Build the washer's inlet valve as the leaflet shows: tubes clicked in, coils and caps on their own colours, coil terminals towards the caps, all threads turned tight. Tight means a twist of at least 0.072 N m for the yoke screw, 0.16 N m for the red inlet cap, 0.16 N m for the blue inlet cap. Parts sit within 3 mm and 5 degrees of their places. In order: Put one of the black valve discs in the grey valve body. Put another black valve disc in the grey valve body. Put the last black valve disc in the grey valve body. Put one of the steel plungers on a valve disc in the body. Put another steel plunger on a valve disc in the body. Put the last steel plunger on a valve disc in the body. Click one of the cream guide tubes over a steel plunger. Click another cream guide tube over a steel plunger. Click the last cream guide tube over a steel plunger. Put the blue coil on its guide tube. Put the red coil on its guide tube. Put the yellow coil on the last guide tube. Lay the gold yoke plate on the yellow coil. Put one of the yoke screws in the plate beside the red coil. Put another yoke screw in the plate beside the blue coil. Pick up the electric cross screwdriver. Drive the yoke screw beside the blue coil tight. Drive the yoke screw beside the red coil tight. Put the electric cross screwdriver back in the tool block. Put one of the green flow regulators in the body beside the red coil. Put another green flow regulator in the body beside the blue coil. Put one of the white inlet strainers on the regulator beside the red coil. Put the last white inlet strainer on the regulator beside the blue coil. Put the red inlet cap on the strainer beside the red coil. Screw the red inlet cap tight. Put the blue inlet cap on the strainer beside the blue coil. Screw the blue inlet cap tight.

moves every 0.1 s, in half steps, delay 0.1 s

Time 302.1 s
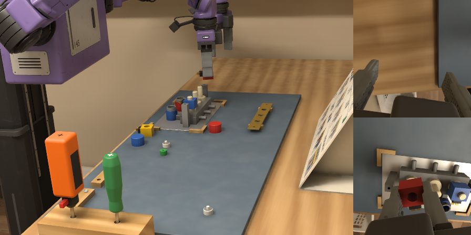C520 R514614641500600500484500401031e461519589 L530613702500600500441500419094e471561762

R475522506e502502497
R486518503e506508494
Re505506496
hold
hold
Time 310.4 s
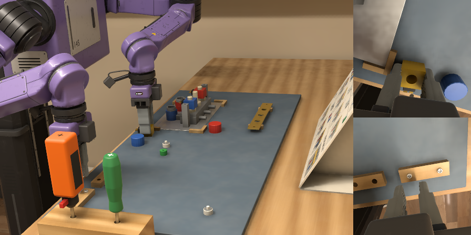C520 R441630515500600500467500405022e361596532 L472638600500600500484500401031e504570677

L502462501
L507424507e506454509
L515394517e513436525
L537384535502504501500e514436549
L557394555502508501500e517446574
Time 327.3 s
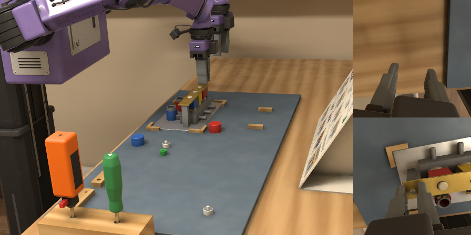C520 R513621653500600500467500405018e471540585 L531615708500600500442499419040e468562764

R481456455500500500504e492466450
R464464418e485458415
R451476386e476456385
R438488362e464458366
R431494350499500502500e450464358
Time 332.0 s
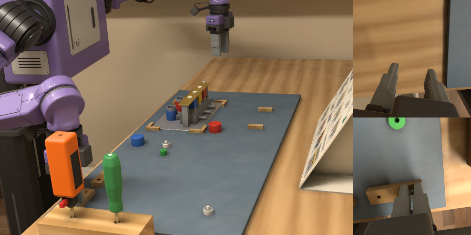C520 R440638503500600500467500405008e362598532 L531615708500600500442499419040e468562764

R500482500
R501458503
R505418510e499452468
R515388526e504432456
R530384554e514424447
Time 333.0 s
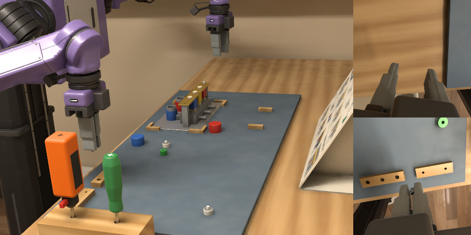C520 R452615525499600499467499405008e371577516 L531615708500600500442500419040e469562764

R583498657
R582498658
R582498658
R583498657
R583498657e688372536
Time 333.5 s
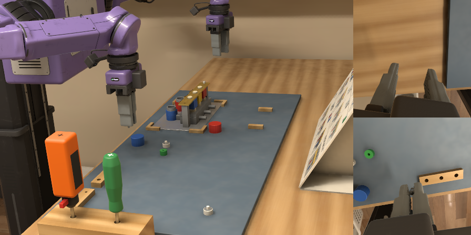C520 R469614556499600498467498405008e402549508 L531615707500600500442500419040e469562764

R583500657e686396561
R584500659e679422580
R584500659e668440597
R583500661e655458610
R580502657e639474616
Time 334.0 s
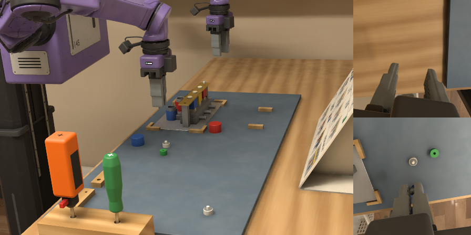C520 R486614586499600499467498405008e438532524 L531615707500600500442500419040e469562764

R573508643e617490611
R563516620e593504599
R545524585
R528528553
R513522525
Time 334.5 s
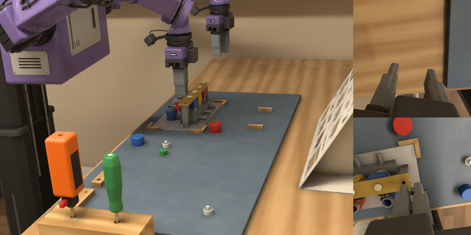C520 R498617608499600499468499405008e457532542 L531615708500600500442499419040e469562764

hold
hold
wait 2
R502502501
R503506499
R500512500
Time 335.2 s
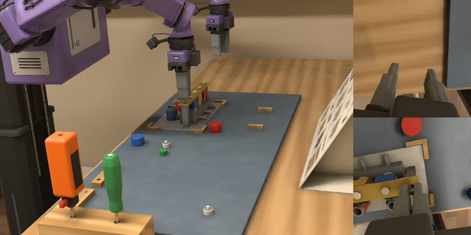C520 R499619609500600500468500405008e458533543 L531615708500600500442499419040e468562764

R500516500
R500518500
R500516500
hold
R498506499
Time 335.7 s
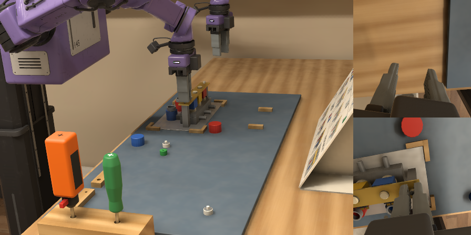C520 R499623609500600500468500405008e459534544 L531615708500600500442499419040e468562764

hold
hold
hold
R500500500500500500510
hold
hold
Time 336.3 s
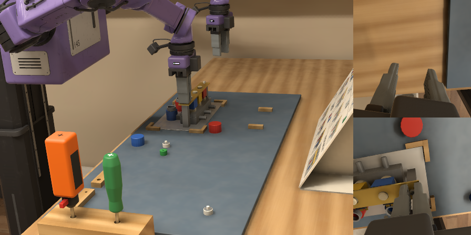C520 R499623609500600500468500405018e459534544 L531615708500600500442499419040e468562764

hold
R500490500
R500476500e493492493
R494456487e480482480
R485442464e462476462
R473434431500500500540e436472436
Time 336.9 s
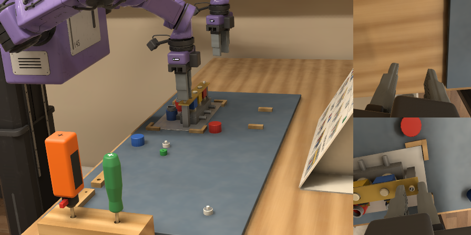C520 R498618608500600500468500405018e456532541 L531615708499600500442499419040e468562764

R460432394500500500540e409478412
R450436369500500500540e385488397
R444440353500500500522e367504392
R441444349e357516400
R441446347e351530410
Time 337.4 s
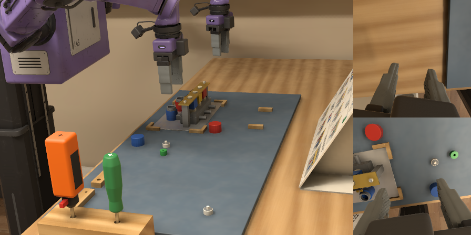C520 R489605584501600501468501405070e434530522 L531615707499600500442499419040e468562764

R441444347e351544425
R441446347e353558438
R439446346e360572452
R439446346
R439446346 L500500500
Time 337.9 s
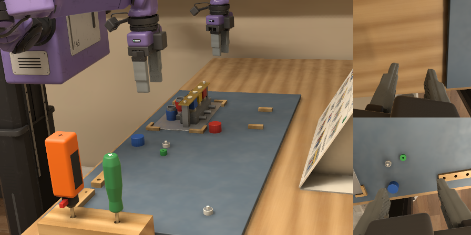C520 R477594553501600501467501405070e404542510 L531615707500600500442499419040e468562764

R441446347
R442450345
R440456344
R439464341
R439472338
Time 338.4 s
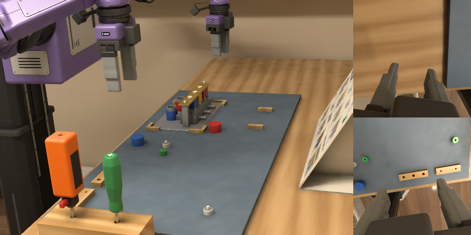C520 R465584523501600501468501405070e387560509 L531615708500600500442499419040e468562764

R440480337e461540509
R438488336e466522509
R438494336e467500507
R437498337e475492506
R441500347e483488504
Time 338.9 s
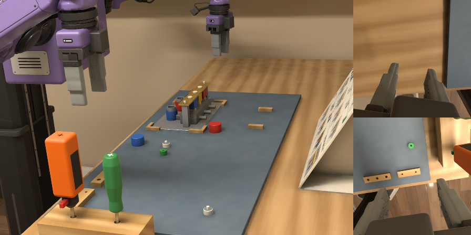C520 R454581495501600501468501405070e381565511 L531615708500600500442499419040e468562764

R446500362e496486500
R456500390
R468500420
R481500452
R490498475
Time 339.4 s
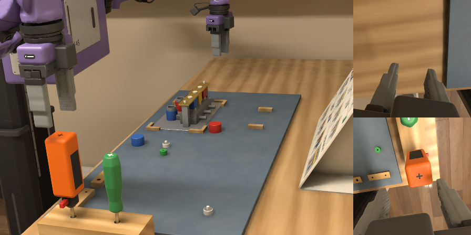C520 R444581470500600501468501405070e380563511 L531615707500600500442499419040e468562764

hold
R499500497
hold
hold
R507512497
R513526494
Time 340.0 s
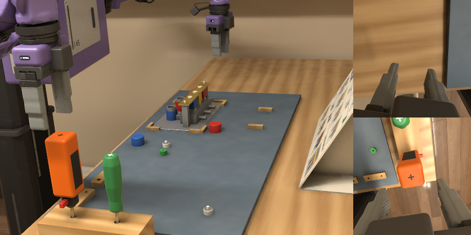C520 R443581469500600500467500405070e380563511 L531615708500600500442499419040e468562764

R516542494
R516552494
R509558496
R506560499
R502562501
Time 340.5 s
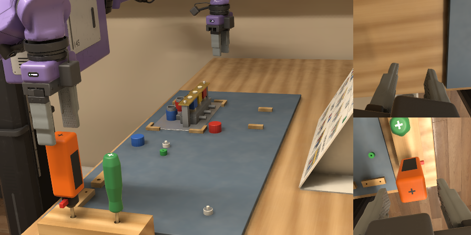C520 R446590468500600500467500405070e380565511 L531615707500600500442499419040e468562764

R500562500
R500564500
R500560500
R500552500
R500540500
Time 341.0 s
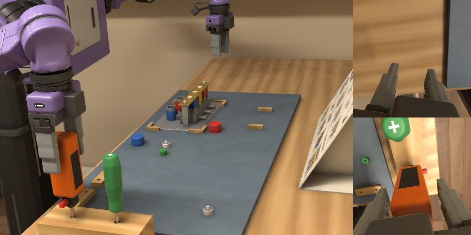C520 R446602468500600500467500405070e377568512 L531615707500600500442499419040e468562764

R499524502
R500510500500500500460
R499502502500500500460
R500500500500502500460
R500500500500502500490
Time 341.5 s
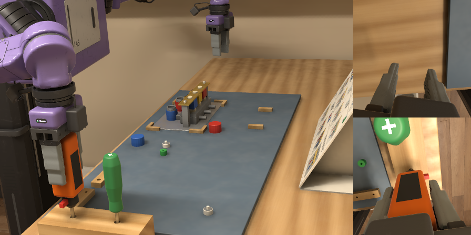C520 R446606468500600500468500405046e377569513 L531615708500600500442499419040e468562764

R500498500500500500490
R500482500500500500490
R500458500
R500418500
R501386503
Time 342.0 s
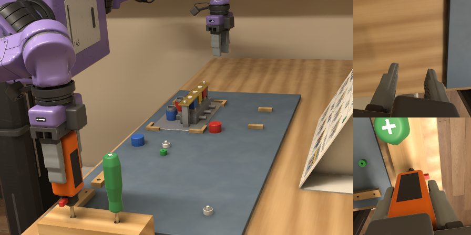C520 R446604468500600500467500406046e378567512 L531615707499600500442500419040e468562764

R505376518
R513388536
R528416572
R540442606
R549466635
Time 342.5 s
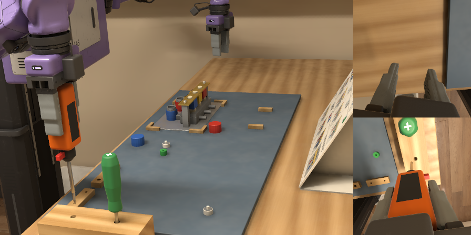C520 R448584472500600500467500406046e381563511 L531615707500600500442500419040e469562764

R555482653
R557492661
R556496666
R556498666
R556498666
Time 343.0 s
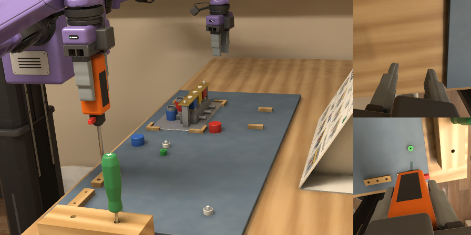C520 R459580501500600499467499406046e383561510 L531615707500600500442500419040e469562764

R556498666
R556498666
R557498664
R557498664
R557498664
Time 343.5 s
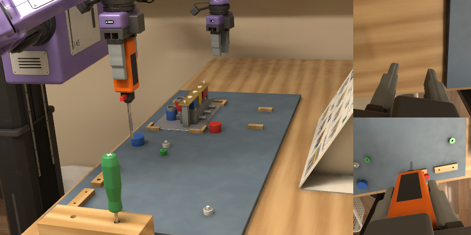C520 R470580533500600499467499406046e395553508 L531615707500600500442500419040e469562764

R556498666
R556498666e628442533
R556498666
R556498666
R557498664e633450574
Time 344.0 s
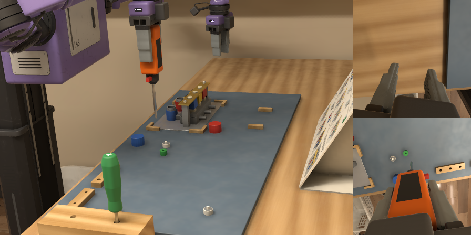C520 R483580568500600499467499406046e424538515 L531615707500600500442500419040e469562764

R557498664e630456587
R557498661e623464597
R551498648e607472596
R542500628
R530498595
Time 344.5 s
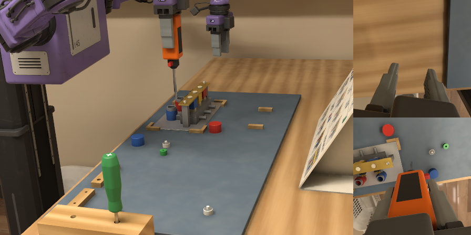C520 R495580598499600499467499406046e448531532 L531615708500600500442500419040e469562764

R520498565
R511498535
hold
hold
hold
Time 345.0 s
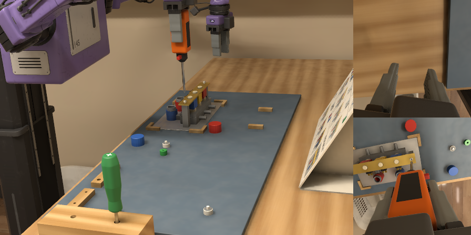C520 R499580609500600500467500406046e453529539 L531615708500600500442499419040e469562764

R499508502
R501516503
R501524503
R502526501499498502500
R500526500e508518498
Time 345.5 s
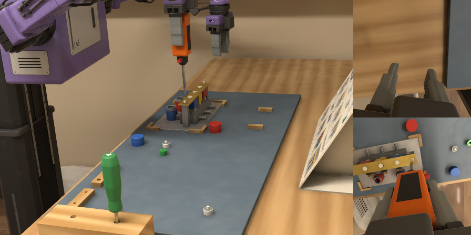C520 R499584610500600500467500406046e453530539 L531615708500600500442499419040e468562764

R498524499
R498516499
hold
hold
hold
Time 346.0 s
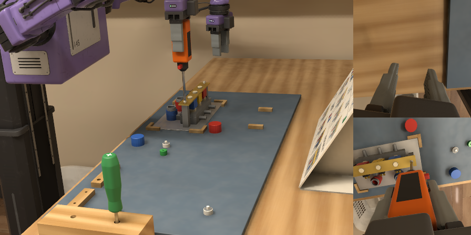C520 R499587609500600499468499405046e454532539 L531615708500600500442500419040e468562764

hold
R499506502
R499508502
R499510502
hold
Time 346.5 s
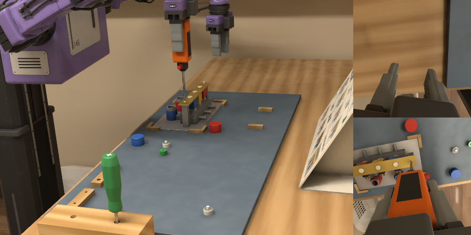C520 R499587609500600499468499405046e454532539 L531615708500600500442500419040e468562764

R502512501
hold
hold
R500512500
hold
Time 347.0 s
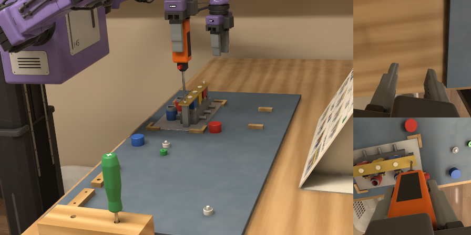C520 R499587610500600499468499405046e455532539 L531615708500600500442500419040e468562764

hold
hold
R502512501
hold
hold
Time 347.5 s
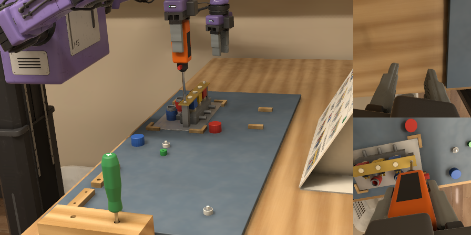C520 R499587610500600499468499405046e454532539 L531615708500600500442500419040e468562764

R500512500
hold
hold
hold
R500512500
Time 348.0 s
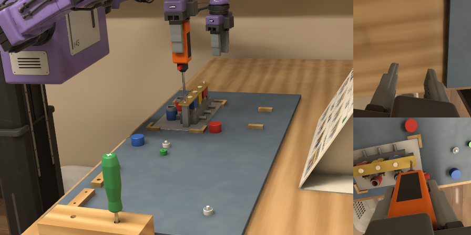C520 R499587609500600499468499405046e454533539 L531615708500600500442500419040e468562764

hold
hold
R502512501
hold
hold
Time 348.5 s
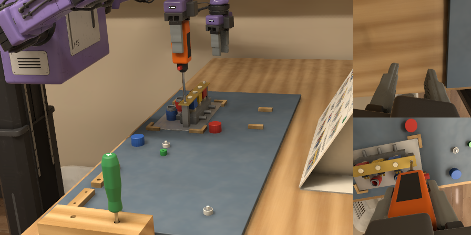C520 R499587610500600499468499405046e455533539 L531615708500600500442500419040e468562764

R500512500
hold
hold
R500514500
hold
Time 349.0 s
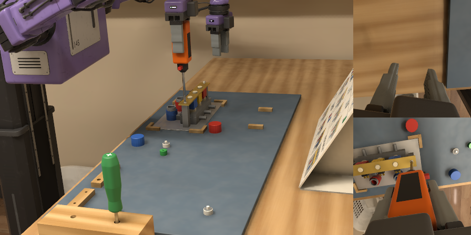C520 R499587610500600499470499405046e455533539 L531615708500600500442500419040e468562764

hold
R500508500502498501500
R500504500502492501500
R500496500502488501500
R500488500500486500500
R500476500
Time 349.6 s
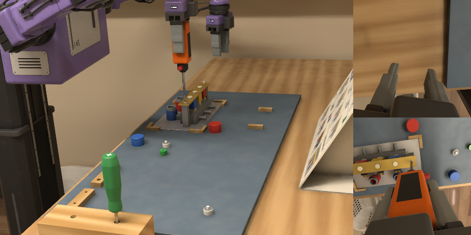C520 R499587609499600499474499403046e455533539 L531615708499600500442499419040e468562764

R501460503
R503450514e502480515
R510448530e510476530
R520456562500504500500e525476558
R531466593500506500500e537474587
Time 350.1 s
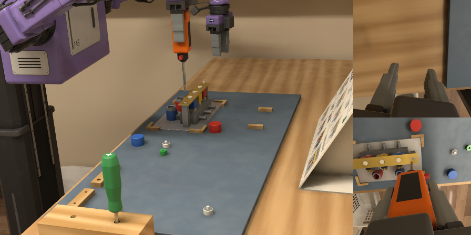C520 R500579613500600499476499403046e456529543 L531615707500600500442500419040e468562764

R539478622500508500500e546478614
R545484639501508498500e548486630
R546488645501510498500e542494640
R545492639501510498500e533504642
R539502622501508498500
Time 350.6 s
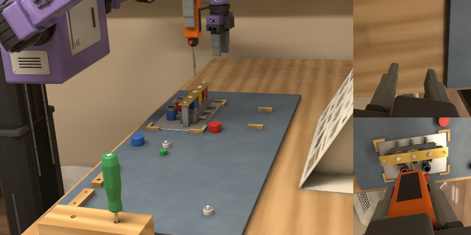C520 R509576639499600499470498404046e465526568 L531615708499600500442499419040e469562764

R531514600501506498500
R521522568
R512524541
R506518516
hold
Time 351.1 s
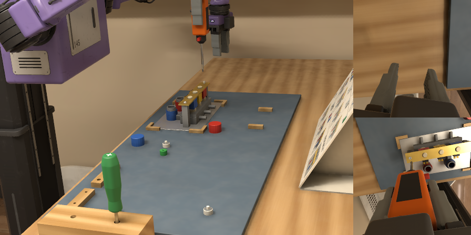C520 R514579653499600499468499405046e467529583 L531615708500600500442499419040e469562764

hold
hold
hold
R497508501
R496520500
R497528498e506516487
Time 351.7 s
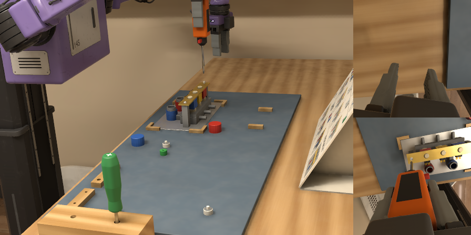C520 R514581653499600499468499405046e468529583 L531615708500600500442499419040e468562764

R498528499503500499500
R500526500
R498524499
R498516499
R498508499
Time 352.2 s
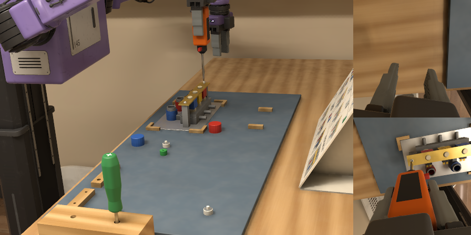C520 R514586653500600500468500405046e469532582 L531615708499600500442499419040e468562764

hold
hold
hold
hold
hold
